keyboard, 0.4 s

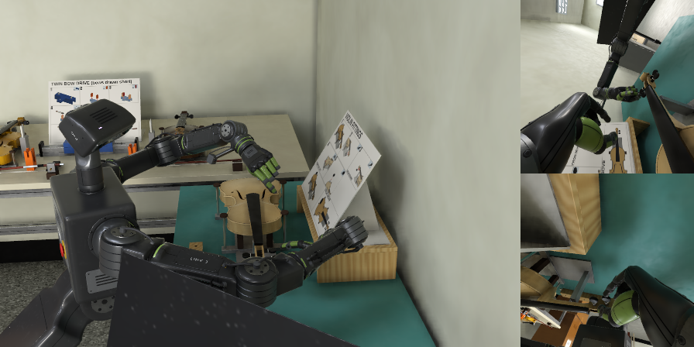R 50 812 1429, -85 5 53, 0 100 -10, 8, tips 15 30 124, 16 62 125, 7 44 74, -10 40 66, -21 39 59. L 21 701 1600, 57 78 -24, -11 36 93, 10, tips 15 -29 124, 15 -65 125, 6 -44 74, -10 -40 66, -21 -39 60. Base. Camera 931, -1 38 93, 100 2 0

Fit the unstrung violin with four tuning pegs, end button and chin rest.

R> a9 w1 index -1 1 0
